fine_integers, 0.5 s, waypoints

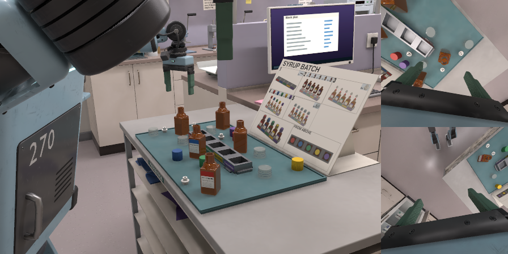R 425 -75 401, 0 0 -100, 0 100 0, 110. L 259 655 179, 0 0 -100, -81 59 0, 100. Base. Camera 425 -631 457, -10 95 -31, 100 9 -5
42524,-7490,40061,12,31416,4,11000,25927,65517,17943,-14264,27976,-17,10021,0,0,0

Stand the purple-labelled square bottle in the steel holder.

42493,-7428,40089,8,31426,2,11000,26001,65528,13367,-14304,27767,-183,6601,-25,-27,4
